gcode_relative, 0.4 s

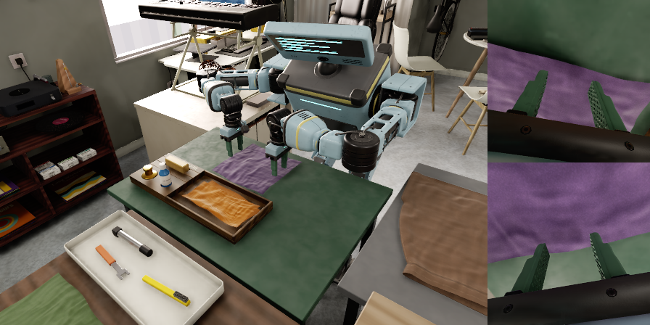R 367 -274 37, 0 1 -100, 100 0 0, 52. L 369 -48 37, -1 -1 -100, 100 2 -1, 52. Base. Camera 1206 545 755, -61 -57 -55, -65 76 -6

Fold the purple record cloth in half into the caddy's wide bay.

T1 G91 G1 X0.5 Y0.0 Z-22.7
T2 G91 G1 X-0.2 Y-0.7 Z-24.0
